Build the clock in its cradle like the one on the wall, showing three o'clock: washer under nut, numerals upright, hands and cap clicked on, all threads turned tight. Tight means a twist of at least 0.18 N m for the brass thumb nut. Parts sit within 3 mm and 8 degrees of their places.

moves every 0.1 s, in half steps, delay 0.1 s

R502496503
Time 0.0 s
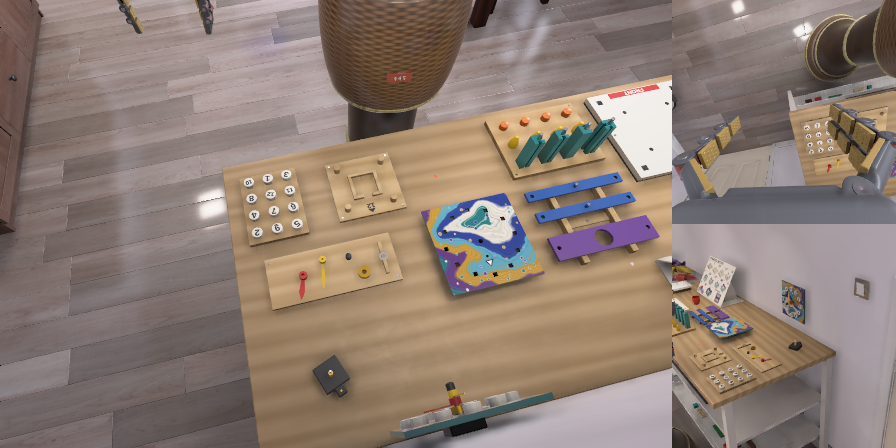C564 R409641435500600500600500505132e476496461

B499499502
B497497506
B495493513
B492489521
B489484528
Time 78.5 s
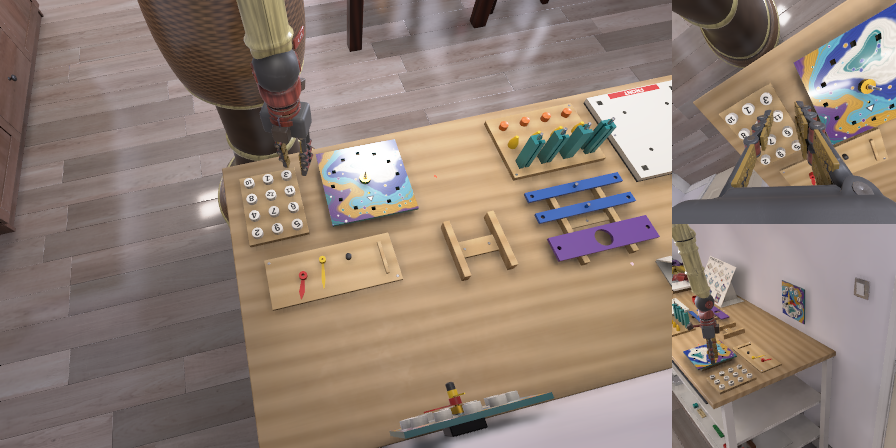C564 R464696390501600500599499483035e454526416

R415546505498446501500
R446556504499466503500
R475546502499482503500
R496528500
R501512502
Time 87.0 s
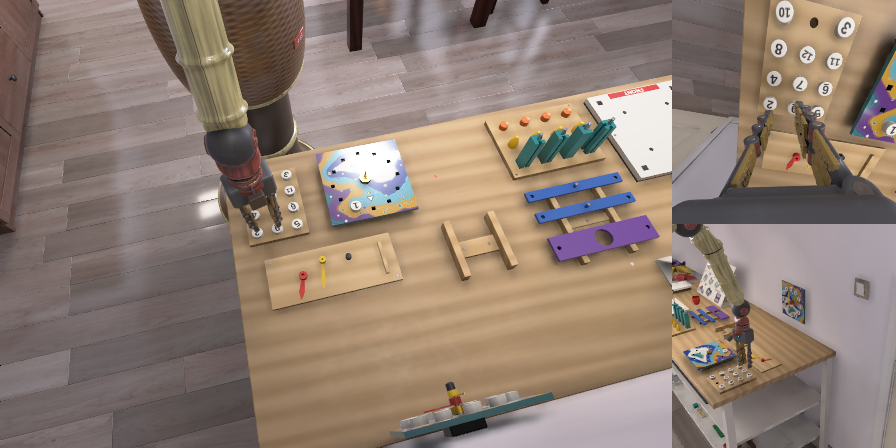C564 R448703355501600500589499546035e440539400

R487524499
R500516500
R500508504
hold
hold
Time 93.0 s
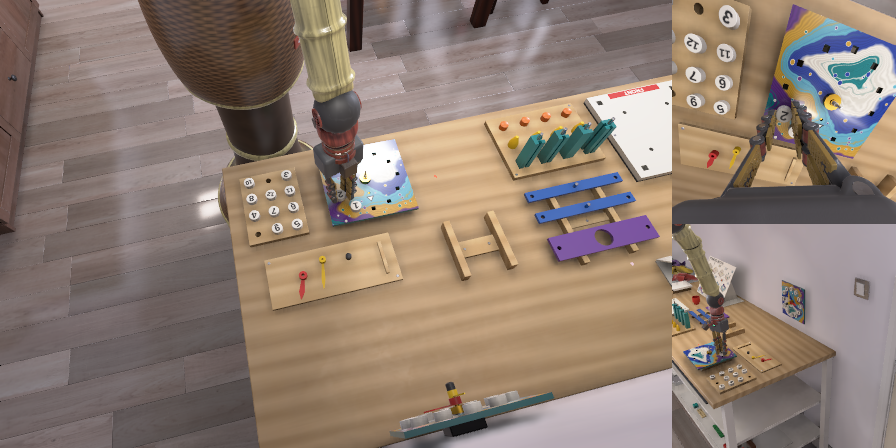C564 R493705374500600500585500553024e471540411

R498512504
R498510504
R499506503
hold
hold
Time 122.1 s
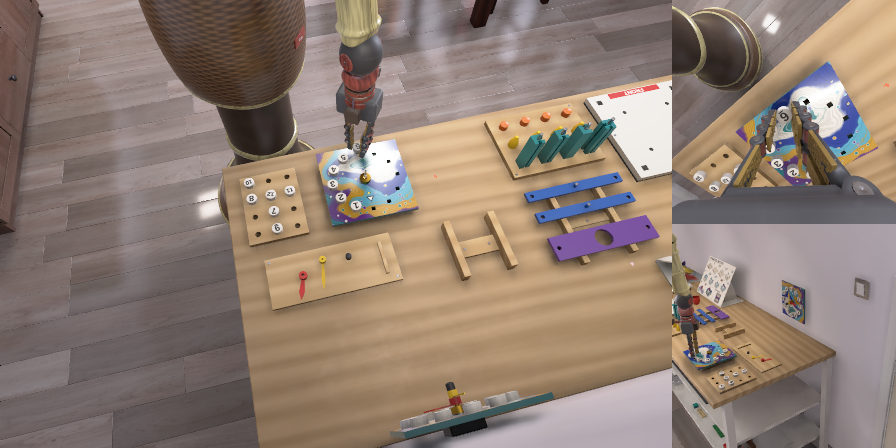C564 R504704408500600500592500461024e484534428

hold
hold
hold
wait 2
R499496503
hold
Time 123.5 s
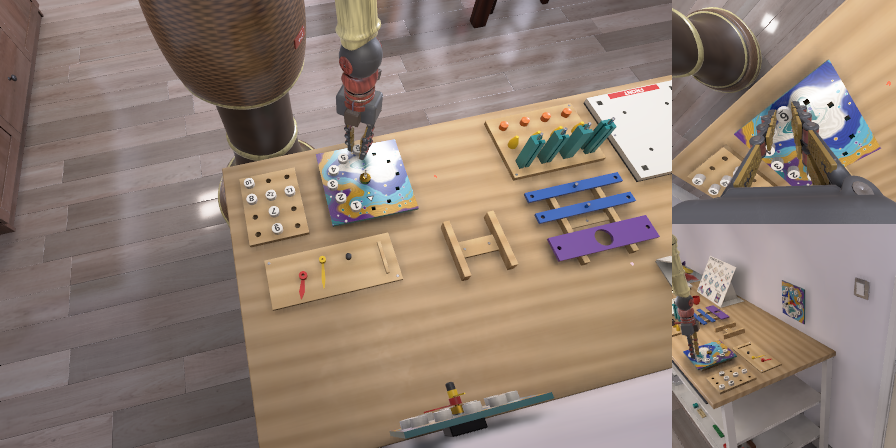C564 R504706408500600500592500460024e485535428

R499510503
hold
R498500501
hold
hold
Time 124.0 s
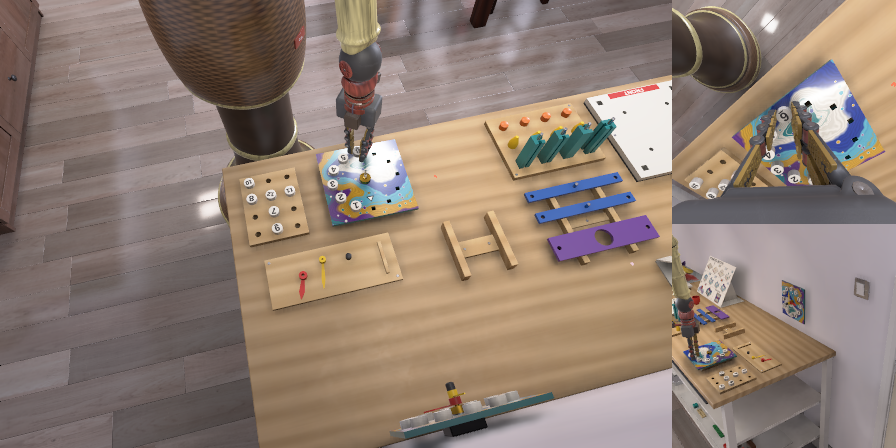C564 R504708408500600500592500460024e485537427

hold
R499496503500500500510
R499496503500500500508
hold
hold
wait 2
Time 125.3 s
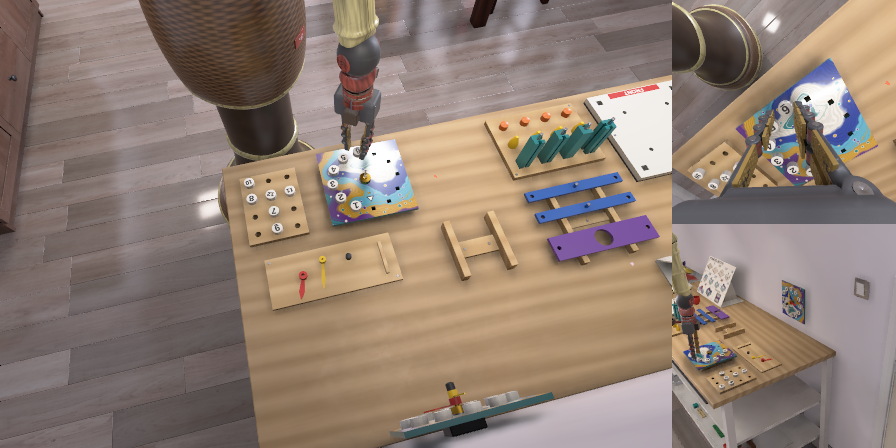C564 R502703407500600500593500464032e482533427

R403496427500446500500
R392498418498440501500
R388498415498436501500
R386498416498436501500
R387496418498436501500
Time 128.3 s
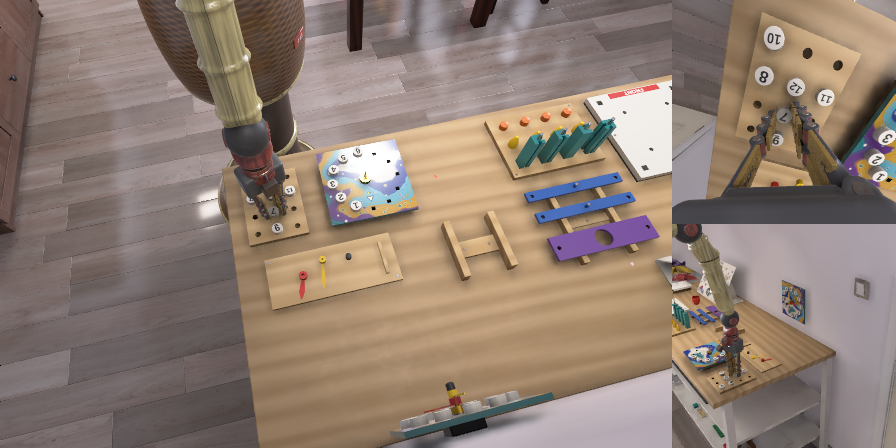C564 R452713369500600500582500558024e445545401

R502462503
R516436514
R535416525
R562416544500498500500
R585430557
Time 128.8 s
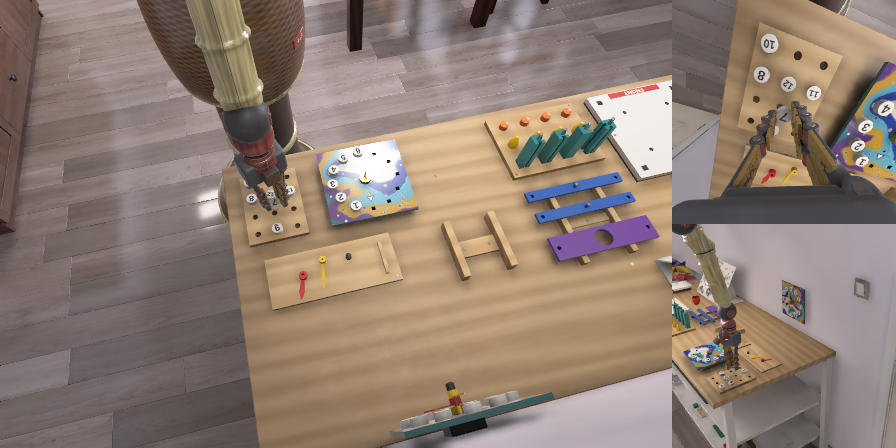C564 R455703371500600500582500557024e447535406

R601460568
R609482570502496499500
R612496573
R612498573
R611498576502498499500
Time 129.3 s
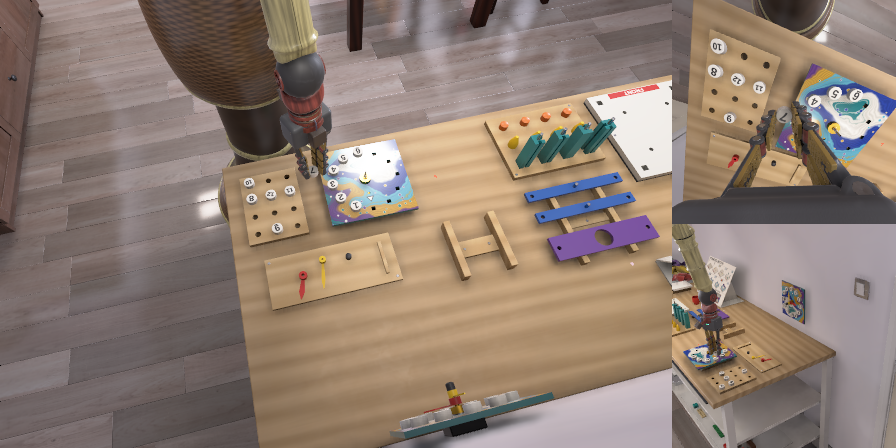C564 R480693386499600499580501559024e463526419

R609498577
R607500574501498497500
R600508566501498497500
R579530552
R554548536502498499500
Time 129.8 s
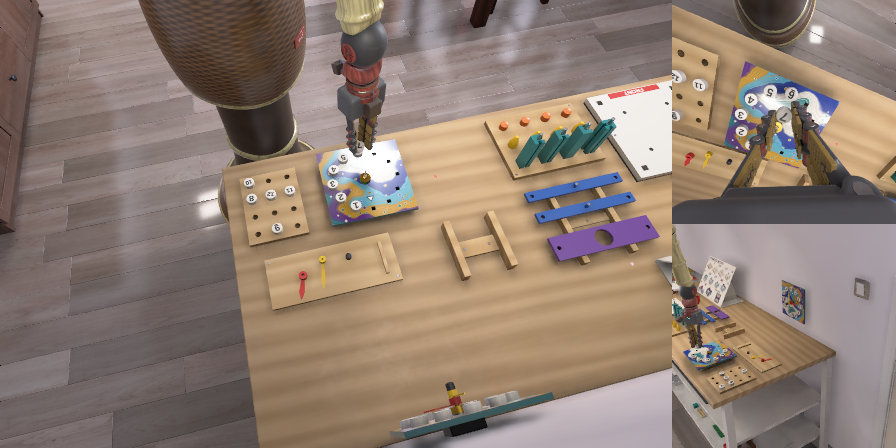C564 R506694403499600499580501561024e481527431

R526550521
R510536508
R501520502
R498508504
R499500503
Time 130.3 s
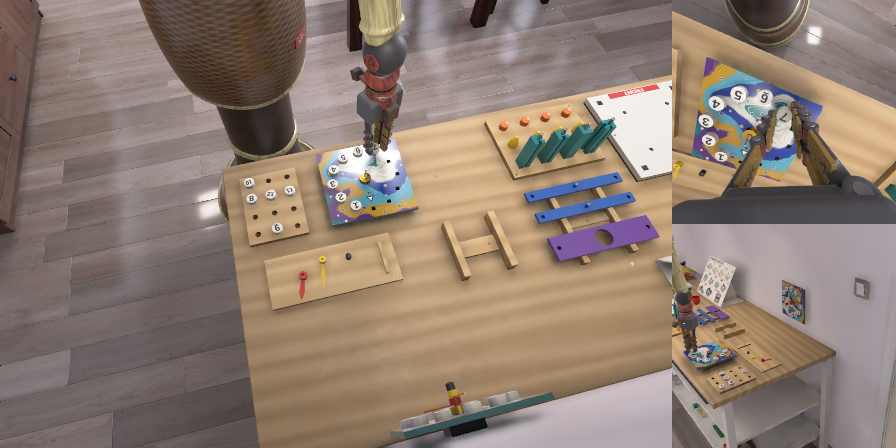C564 R514704408499600500579500561024e489535431

hold
hold
hold
hold
hold
hold
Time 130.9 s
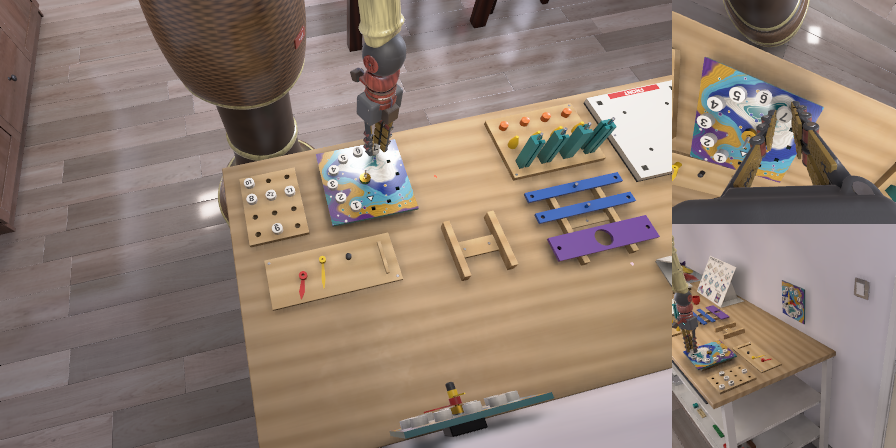C564 R514704408500600500579500561024e490536431

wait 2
R498500501499502498500
R498502501499506498500
R498506501
R500508500500502500500
R498510501
R499510503
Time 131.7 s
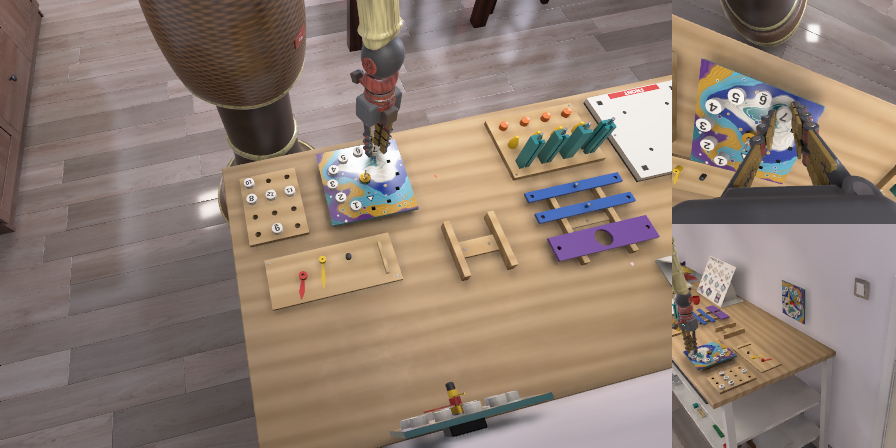C564 R514706408500600500581500559024e490537430

hold
R499500503
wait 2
R498496501500500500510
R498496501500500500508
hold
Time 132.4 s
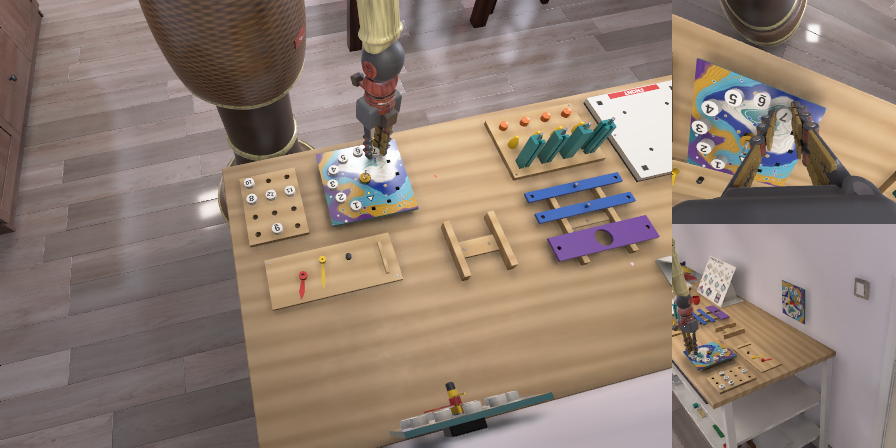C564 R514708408500600500581500559024e490539430

hold
hold
hold
R499488503500500500503
R498474501
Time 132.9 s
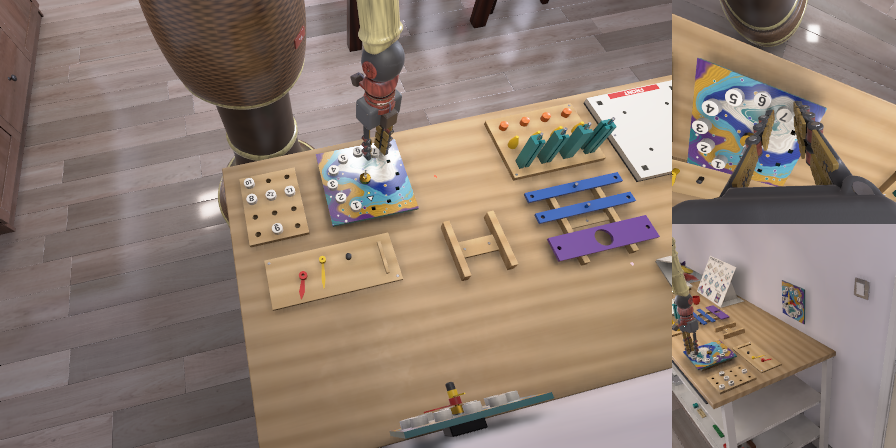C564 R514708408500600500581500559032e490539430

R489466498500502500500
R467472490500504500500
R436484479500508500500
R405492464500514500500
R383496452500518500500
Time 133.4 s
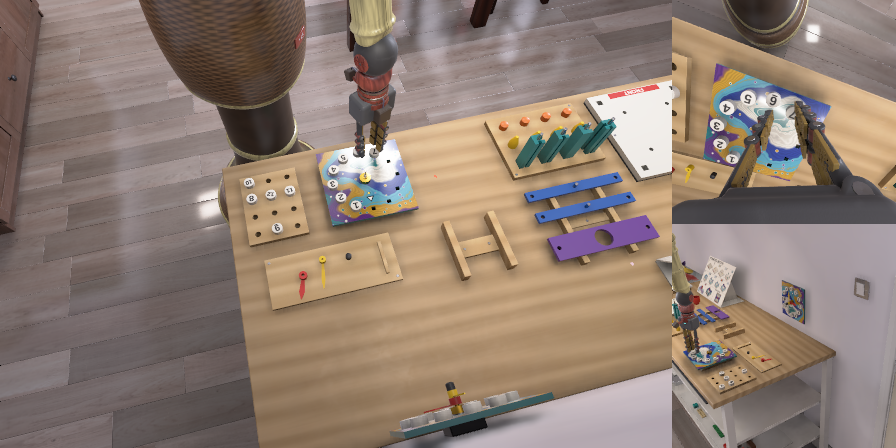C564 R508703406500600500582500557035e485534429

R369498449500520500500
R365498449500520500500
R363498450498520501500
R364498448499520503500
R364498448499520503500
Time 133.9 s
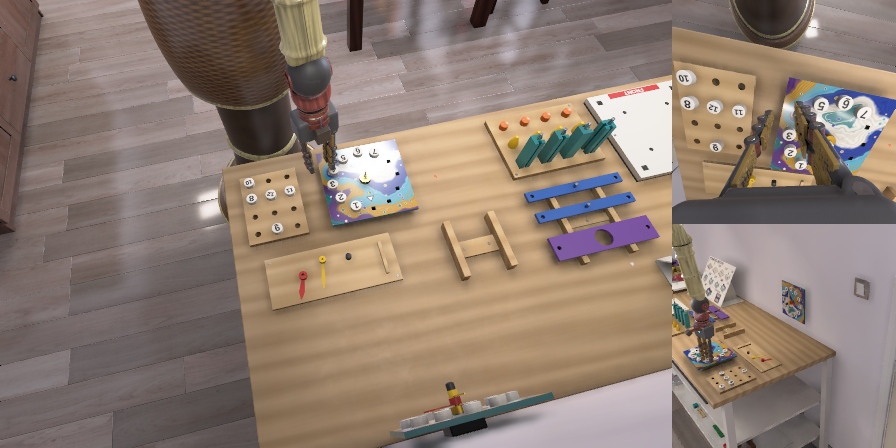C564 R477703393501600500590499543035e464532416

R365498449499520503500
R368496450498518501500
R384500456498516501500
R409506466499514503500
R442516480
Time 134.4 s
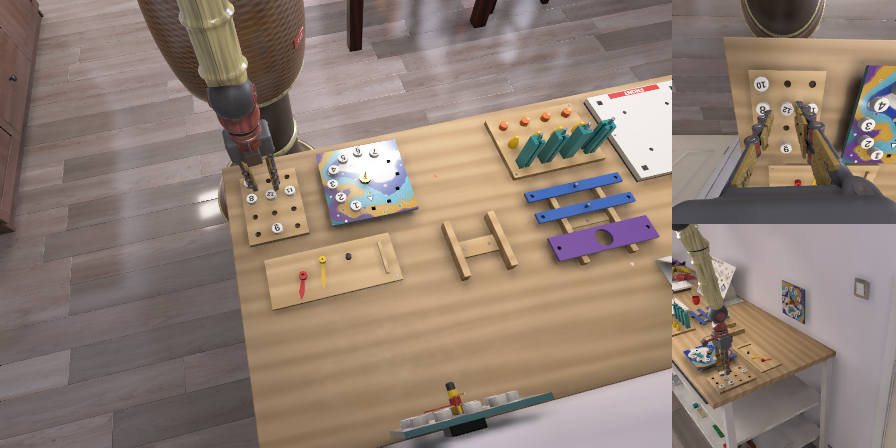C564 R445703380502600500596498528035e439533408

R473524491499504503500
R493522497
R498514501
R498504501
hold
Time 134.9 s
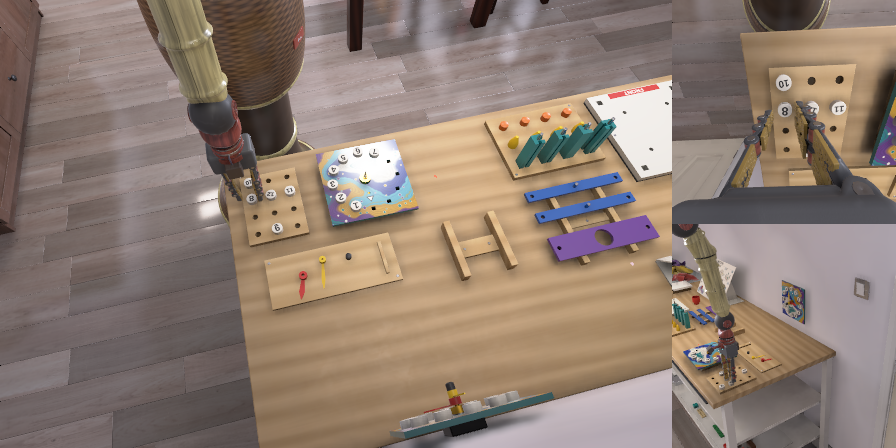C564 R438708377500600500597500524035e435538404

hold
hold
hold
hold
R501506502
R502516503
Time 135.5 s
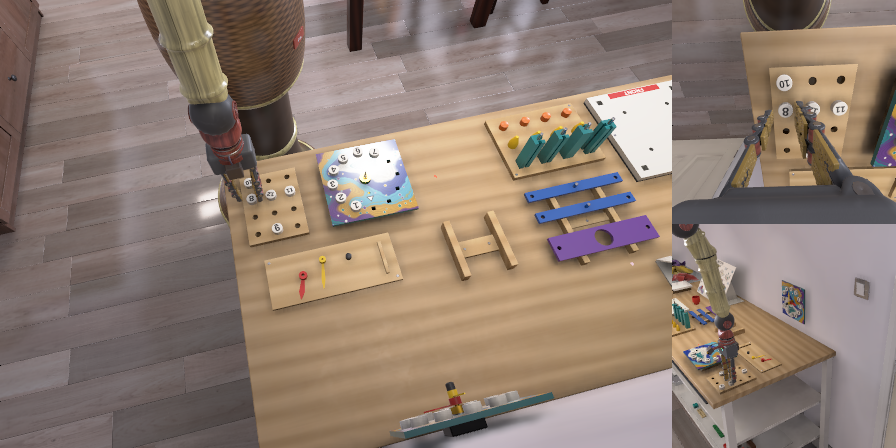C564 R437708377500600500597500524035e435538404

R502522503
R499520503500500500481
R499512503
hold
R498496501497500499500
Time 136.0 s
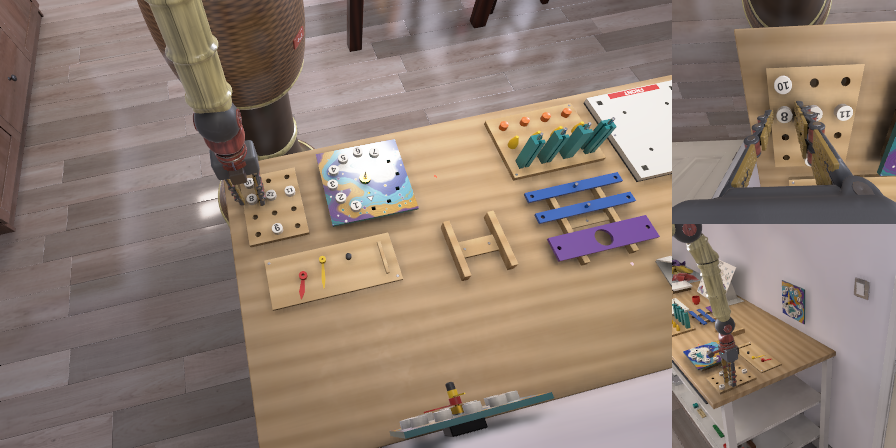C564 R438713377500600501597500524035e435542402

hold
hold
hold
hold
R499494503
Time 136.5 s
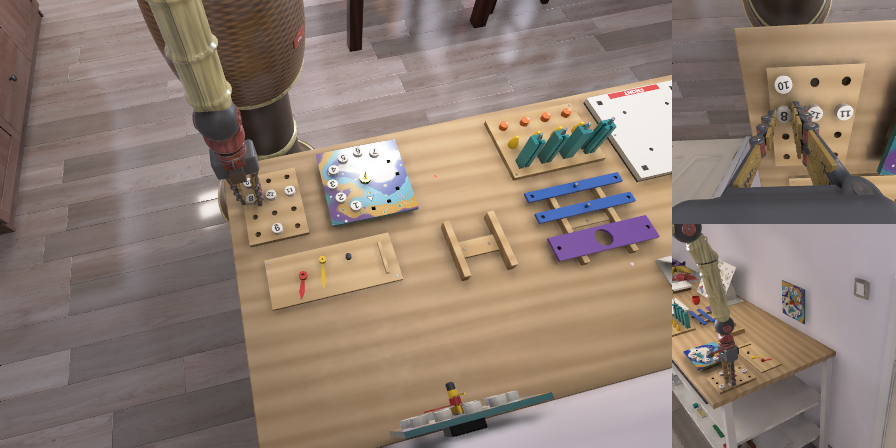C564 R438713377500600500597500524024e435542402

R500480504
R505462504
R520434509
R540416514
R572416523
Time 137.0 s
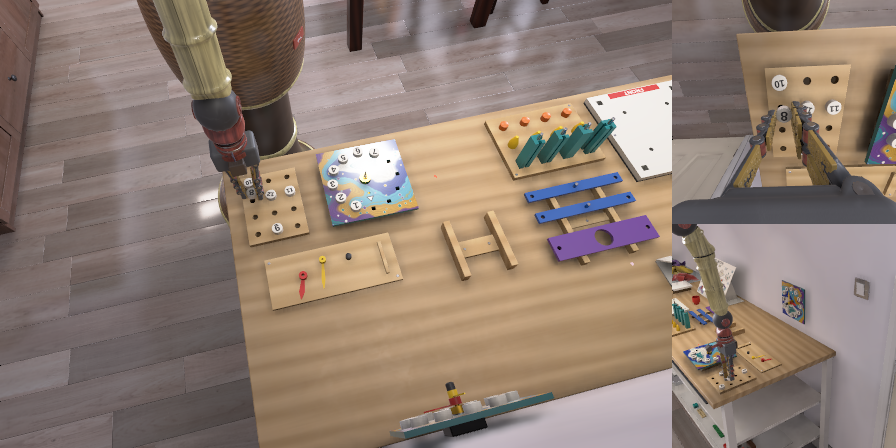C564 R440705378500600499597500524024e436536405

R599434531503498501500
R619462537
R628484539502498499500
R630496539501498497500
R629496541
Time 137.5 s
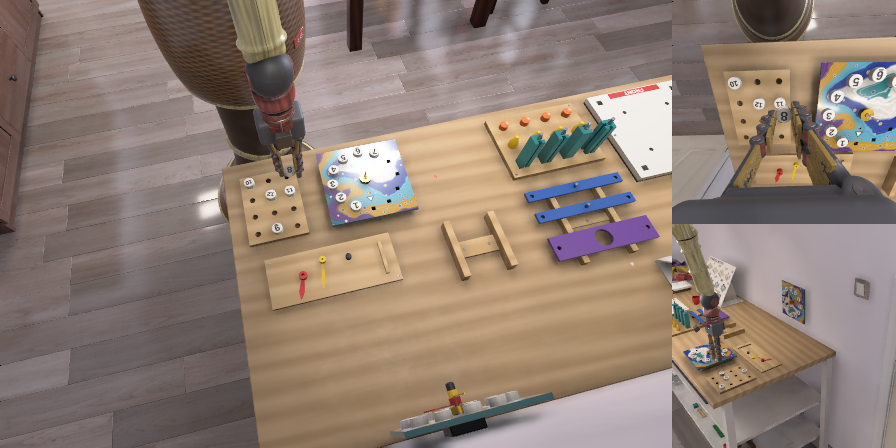C564 R467694386499600499597501525024e453525416

R630496542501498497500
R630496542501498497500
R631498541
R629500541501498497500
R625502538
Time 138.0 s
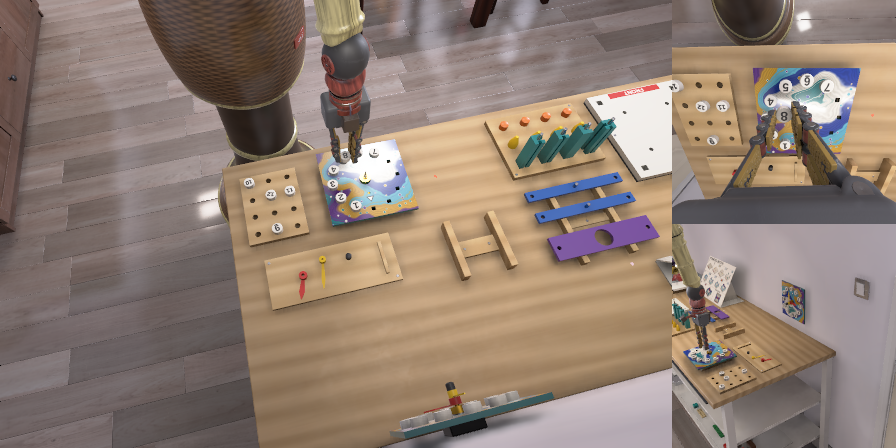C564 R499693395499600499597501526024e474526425

R617506536501498497500
R592526531
R565546522
R532550513
R512536504
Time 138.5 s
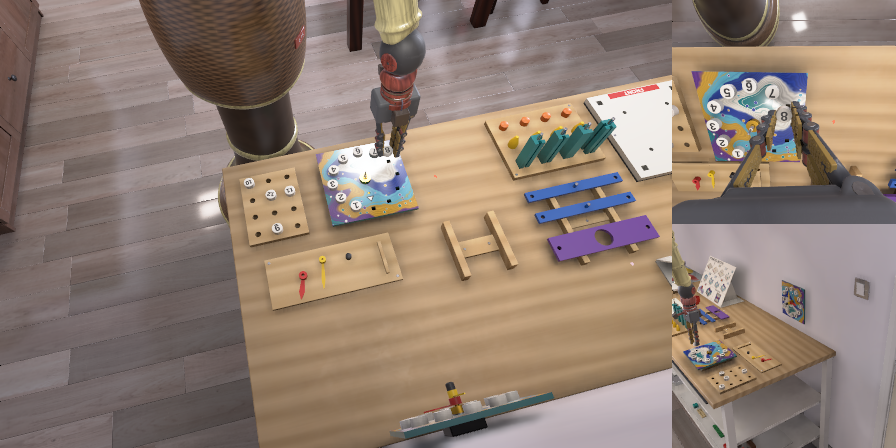C564 R523700402499600499596501527024e490534431

R501520502
R498508501
hold
hold
hold
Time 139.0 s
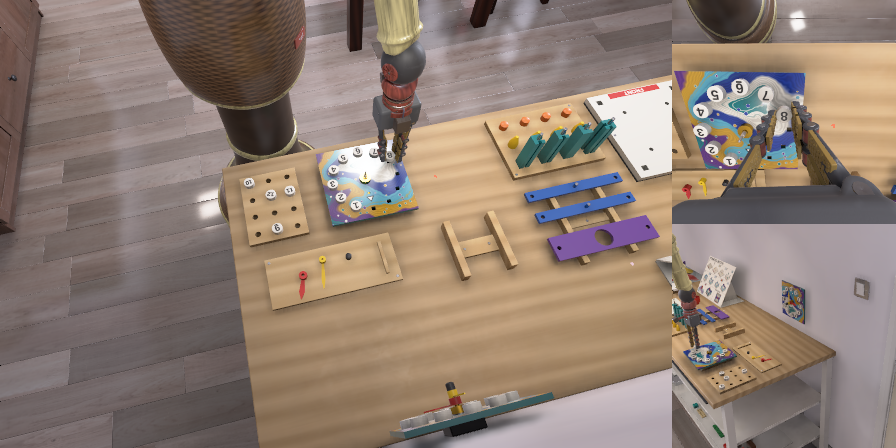C564 R523704402500600499596500527024e492538430

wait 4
R498500501
R498504501
R498508501
R498508501
R499510503
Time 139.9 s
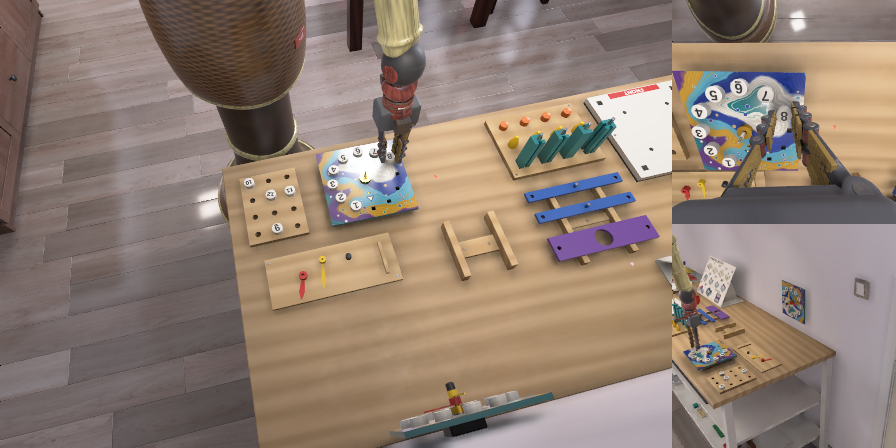C564 R523706402500600500596500527024e493540429

R499508503
R499506503
R498500501
hold
hold
hold
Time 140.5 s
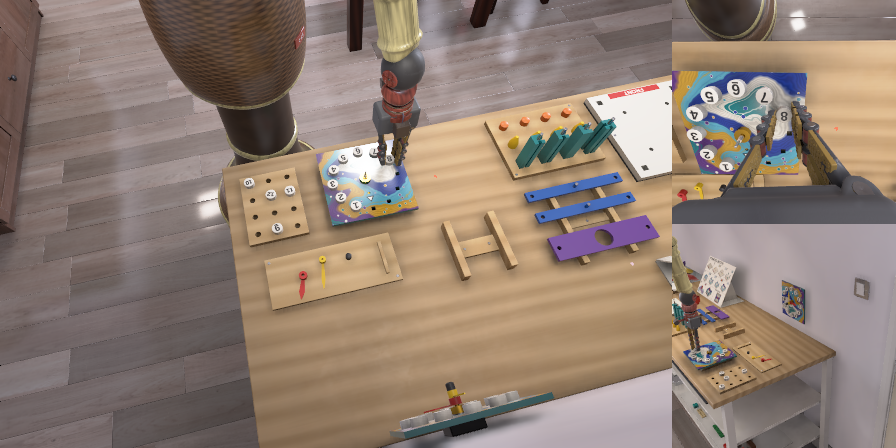C564 R523708402500600500596500527024e493541429

R498498504500502500510
R499498503500502500508
hold
hold
hold
R497496502
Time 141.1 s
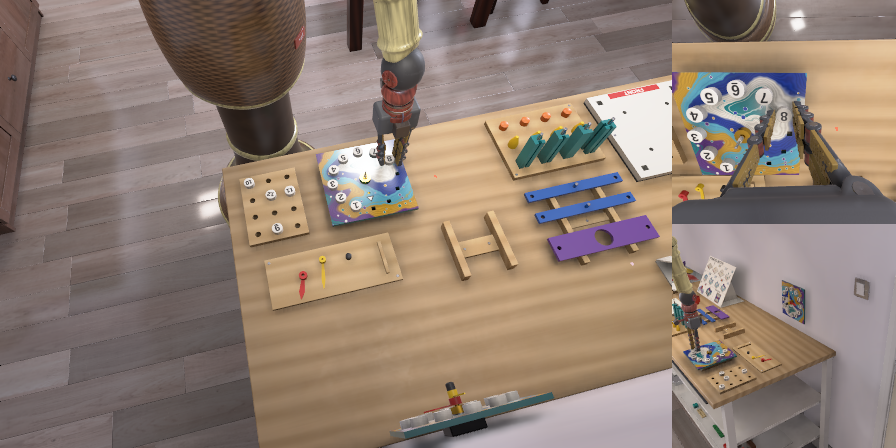C564 R523708402500600500596500526032e493542429

R497486502500500500503
R497468502
R490448495
R473436484
R446444468
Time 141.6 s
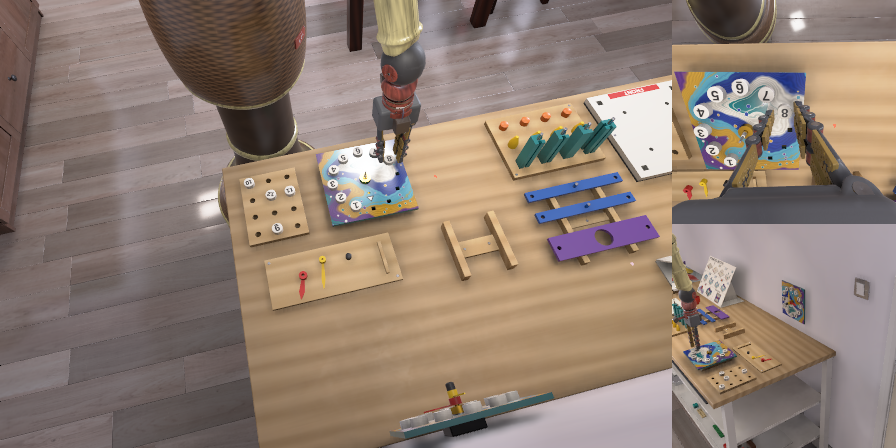C564 R523703401500600500596500526033e491537430

R419464448500502500500
R395488434
R384498425501504502500
R381500422
R380496421498504501500
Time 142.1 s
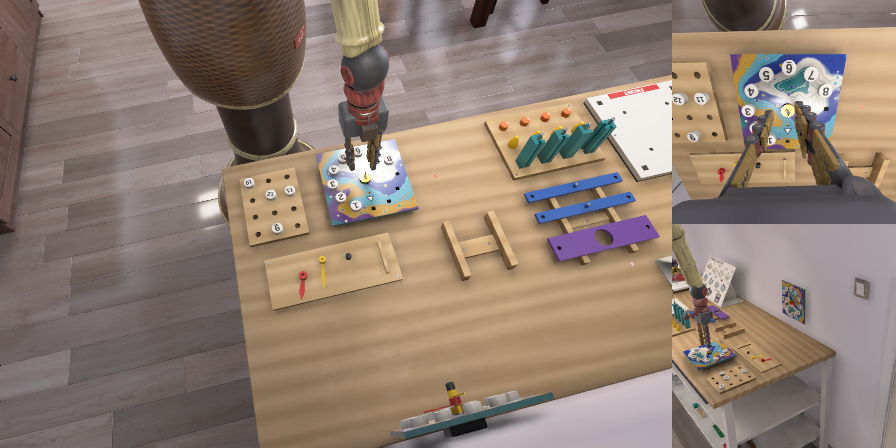C564 R502696388501600500597499525035e476531422

R379496424498504501500
R380496425
R382500424499502503500
R384504425499504503500
R400518434
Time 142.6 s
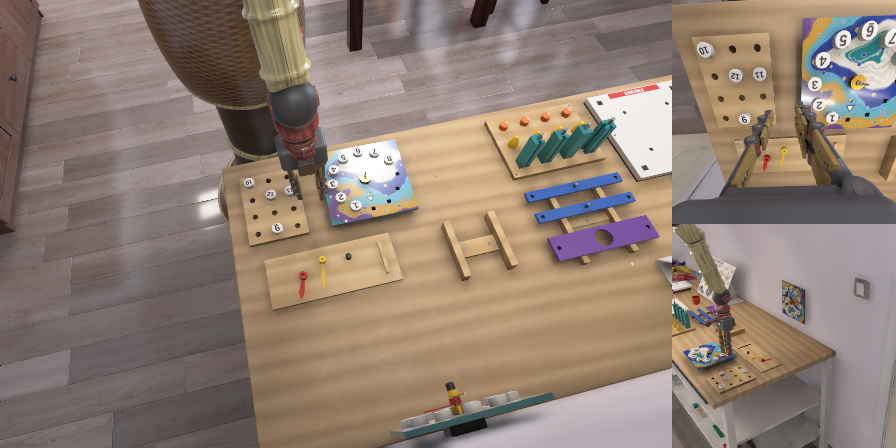C564 R473696369501600501598499522035e456532410

R421542451
R450556470
R477550486
R495530496
R499514503
